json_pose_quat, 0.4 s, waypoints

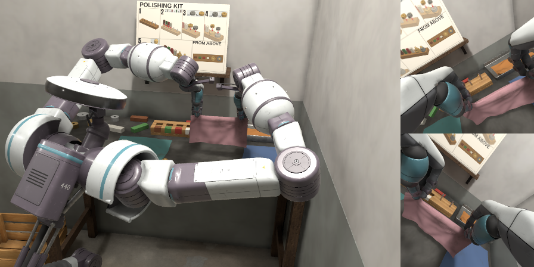R 709 -291 999, 12 -2 -99, 90 42 10, 0, tips 23 66 149, 29 83 153, 6 75 154. L 659 -113 999, 10 -3 -99, -91 -42 -8, 0, tips 21 -49 153, 29 -64 154, 6 -60 154. Base. Camera -586 -866 1582, 78 46 -43, 52 -85 3
{"right": {"position": [0.709, -0.291, 0.999], "rotation": [0.056, 0.539, 0.840, 0.025], "gripper": 0.000, "thumb": [0.023, 0.066, 0.149], "index": [0.029, 0.083, 0.153], "middle": [0.006, 0.075, 0.154]}, "left": {"position": [0.659, -0.113, 0.999], "rotation": [0.016, -0.840, 0.540, -0.050], "gripper": 0.000, "thumb": [0.021, -0.049, 0.153], "index": [0.029, -0.064, 0.154], "middle": [0.006, -0.060, 0.154]}, "base": [0.000, 0.000, 0.000]}

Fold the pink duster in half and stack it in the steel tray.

{"right": {"position": [0.746, -0.323, 1.002], "rotation": [0.083, 0.538, 0.838, 0.033], "thumb": [0.023, 0.075, 0.145], "index": [0.029, 0.076, 0.151], "middle": [0.006, 0.070, 0.152]}, "left": {"position": [0.693, -0.145, 1.003], "rotation": [0.025, -0.841, 0.535, -0.081], "thumb": [0.023, -0.070, 0.145], "index": [0.029, -0.051, 0.149], "middle": [0.007, -0.055, 0.151]}}
